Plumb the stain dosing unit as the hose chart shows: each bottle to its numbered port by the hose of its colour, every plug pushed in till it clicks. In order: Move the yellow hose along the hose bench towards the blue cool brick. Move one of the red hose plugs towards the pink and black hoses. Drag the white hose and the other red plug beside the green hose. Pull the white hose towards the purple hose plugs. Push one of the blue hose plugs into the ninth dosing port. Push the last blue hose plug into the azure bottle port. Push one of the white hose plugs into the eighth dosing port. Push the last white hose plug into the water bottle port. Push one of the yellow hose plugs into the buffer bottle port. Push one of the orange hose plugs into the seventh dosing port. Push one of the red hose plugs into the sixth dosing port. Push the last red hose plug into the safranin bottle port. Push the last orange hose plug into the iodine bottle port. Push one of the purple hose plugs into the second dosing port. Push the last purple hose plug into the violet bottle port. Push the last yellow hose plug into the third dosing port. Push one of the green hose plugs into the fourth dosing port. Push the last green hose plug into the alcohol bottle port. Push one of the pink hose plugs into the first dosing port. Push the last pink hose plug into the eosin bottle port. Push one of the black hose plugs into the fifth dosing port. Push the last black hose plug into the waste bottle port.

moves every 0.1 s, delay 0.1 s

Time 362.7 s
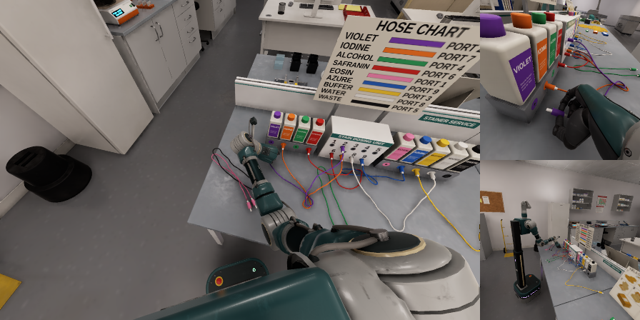C556 R534666371514588546596499472001t517535606i519558608m507545562r490543556l478542551e528628277 E485556

hold
Rt501507496
hold
hold
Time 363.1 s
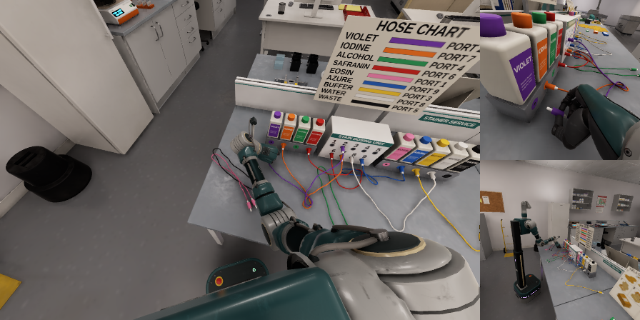C556 R534666371514588546596499472001t519535605i518558608m507545562r490543556l478542551e528628277 E485556

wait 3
R500499498
hold
hold
R499499499
R499499500
R501499505500499500500t500506498i501493496
R504499511500498500500
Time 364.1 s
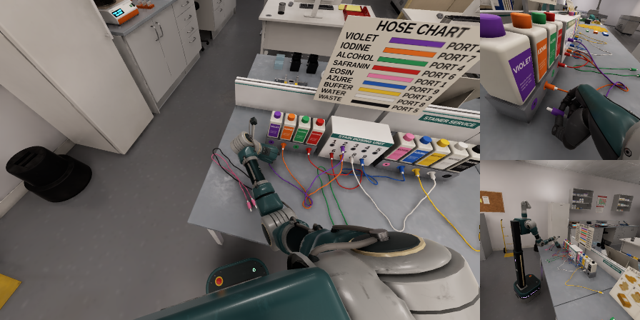C556 R535666371514588546596499472002t518535605i519558608m507545562r490543556l478542551e528628277 E485556

R505499513
R504499511
R502499508
R501499507
